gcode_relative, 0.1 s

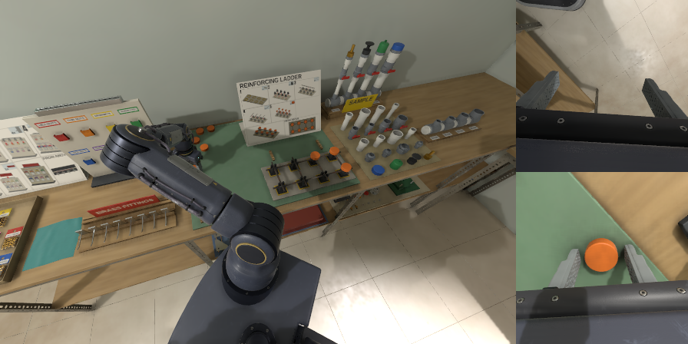R 494 -434 22, 0 0 -100, 100 3 0, 58. L 316 364 263, 0 0 -100, 0 100 0, 110. Base. Head -66 54. Camera 2 -66 745, 24 -53 -81, -91 -41 0

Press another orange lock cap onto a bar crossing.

T1 G91 G1 X-0.8 Y-0.3 Z0.0 A0.0 B0.0 C0.0 S17.6
